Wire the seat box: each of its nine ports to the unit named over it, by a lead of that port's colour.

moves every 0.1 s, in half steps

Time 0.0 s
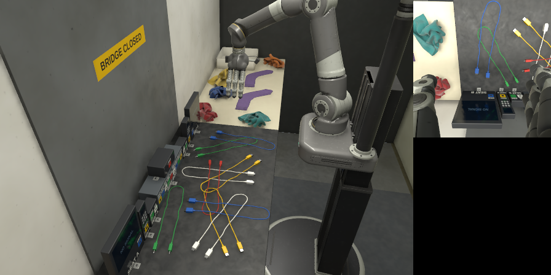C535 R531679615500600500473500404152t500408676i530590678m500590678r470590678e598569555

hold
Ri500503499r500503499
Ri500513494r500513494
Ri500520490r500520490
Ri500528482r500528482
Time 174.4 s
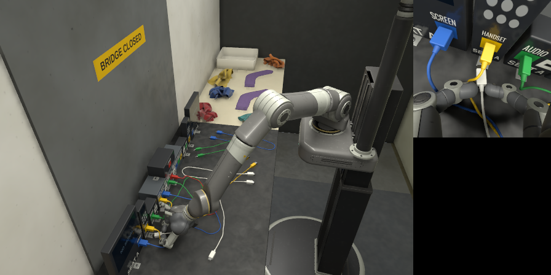C535 R445759451435575510500487599010t500481658i530625657m500514660r470624657e546630471

Rt500504498i500496503m500493496r500497502
R500500500499500501500i500496504m500493497r500497503
Rt500505498i500495504m500492496r500497503
Rt500506497i500495504m500491496r500494504
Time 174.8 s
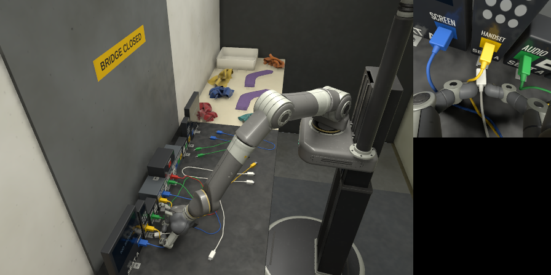C535 R445759451435575509500488599010t500481658i530620661m500514660r470623659e547630470

Rm500490495r500497503
Rt500507497i500497502m500489495
R500500500500500500500
Rt500508496i500497502m500488494r500500499
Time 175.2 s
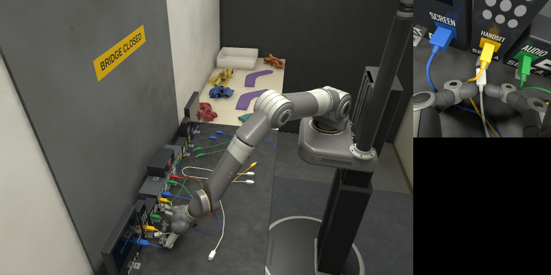C535 R445758451435575510500488599009t500481658i530616664m500514660r470618663e547630470

Rt500509496m500487493
Rt500509495i500498502m500486492r500499500
hold
Rt500510494i500498502m500484491r500501499
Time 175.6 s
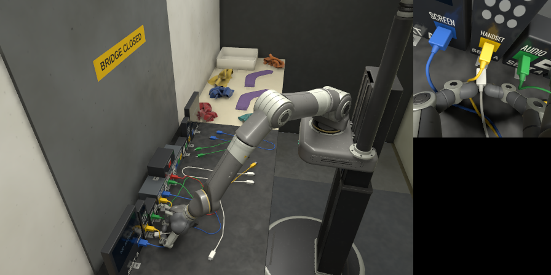C535 R445758451435575510500487599009t500481658i530614666m500514660r470616664e547630470

R501500499
R507498499499502501500t500511494m500483490r500501499
R516496499499504501500
R524494502498506504500t500512493m500481489r500501499
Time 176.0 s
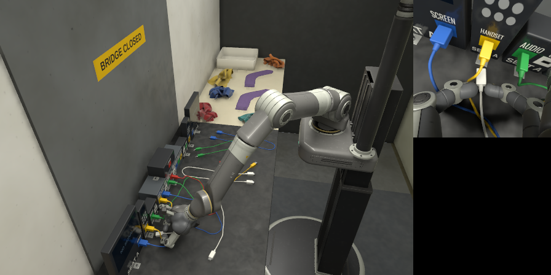C535 R447758451434575511502487599009t500481659i530612667m500514660r470614666e548629469

R532490508497512508500
R539484515495516510500t500513492m500480488
R543476528497520511500
R537472542498522513500t500515492i500499500m500479487r500503497
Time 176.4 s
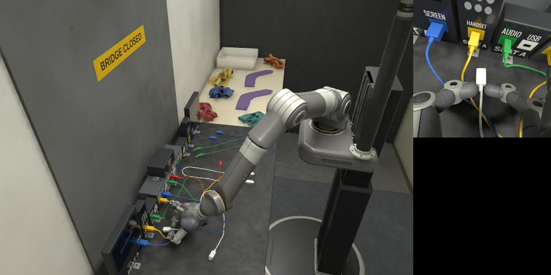C535 R455754455431570516514491599009t500481659i530612667m500513660r470612668e557625462

R527474554495520513500
R510480560497518511500t500515491i500498501m500477486
R493488559498514507500t500516490i500496502m500477485r500504497
R477496549500508506500
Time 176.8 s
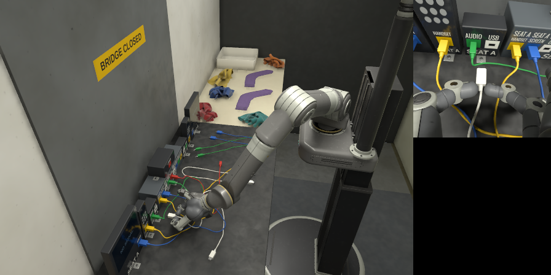C535 R457750467428565523527495596009t500481659i530610668m500513660r470610669e561622460

R471500536501504501500t500517489i500496502m500475484
R474502522
R481502512t500518488i500498501m500474483r500503498
R489500505t500519488m500473482
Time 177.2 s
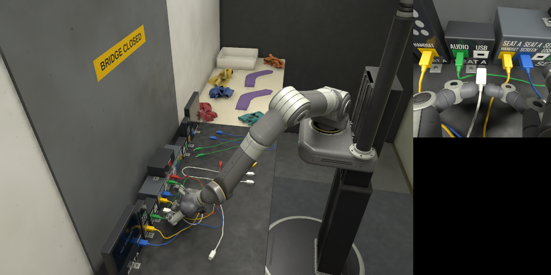C535 R452750473428565525529495596009t500481660i530606670m500513661r470611668e557624463

Re503506494
Rt500520487i500498501m500472481r500501499
Rm500471480
hold
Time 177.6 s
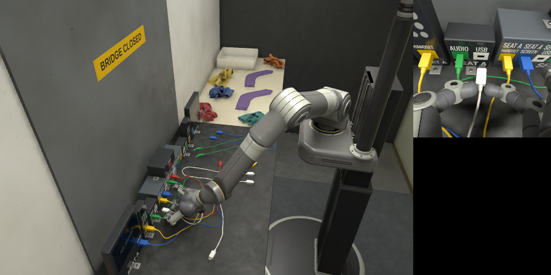C535 R451750473428565525529495596009t500481660i530604671m500513660r470613667e558624462

Rt500521486i500512493r500513489
Ri500518488m500471480r500513489
R500500500i500517488
R500500500499500501500i500513490
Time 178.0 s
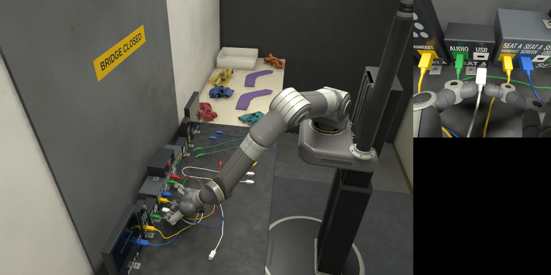C535 R451750473428565525529495596008t500481660i530619662m500513660r470624657e558624462

hold
R500500500
hold
hold
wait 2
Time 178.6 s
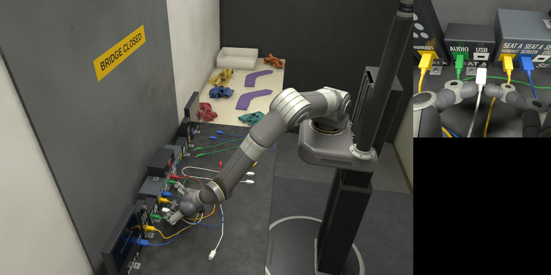C535 R451750473428565525529495596008t500481660i530626655m500513660r470626656e558625462

R496498504494494500500e487488518
R491500508489488500500e469478543
R488500511486486500500e457470565
R488500508487486501500e454474571
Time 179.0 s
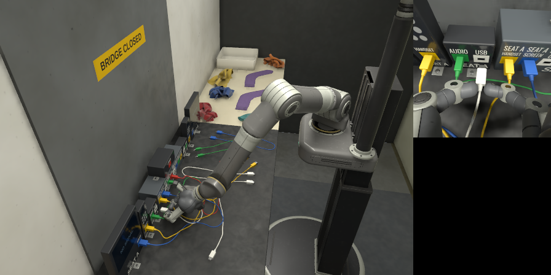C535 R449750474426566514521503598008t500481660i530626655m500513660r470626656e552621470

R486498502493490501500
R489500503
R492498500
hold
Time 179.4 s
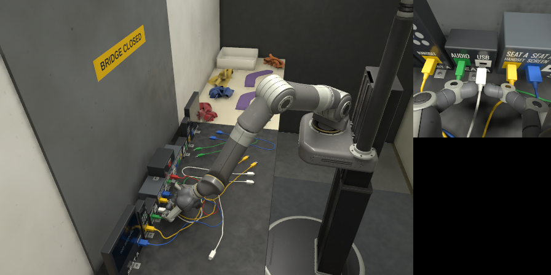C535 R447750474426566510518505598008t500481660i530626655m500513660r470626656e548619475

R497500503
hold
hold
R499498501
R497498503497500500500
